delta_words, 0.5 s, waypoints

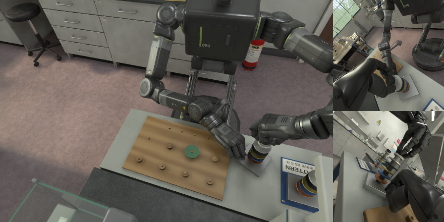R 228 691 328, 38 77 -51, 47 -63 -62, 0, tips 21 44 80, 17 51 125, 6 43 74, -10 40 66, -22 39 60. L 274 561 324, -1 100 0, 80 1 -60, 27, tips 17 -24 125, 24 -66 126, 6 -67 125, -10 -42 57, -22 -41 52. Base. Camera 1513, -4 78 62, 100 5 0

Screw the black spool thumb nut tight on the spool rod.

R left 1 down 16 near 2 tipaway 1 tipleft 1t501500500i497500500m500500500r500500500l500500500 L right 2 down 1 ccw 55 tipright 1 open 11t497504500i500492500m500494500r500503504l500501503 B500500500
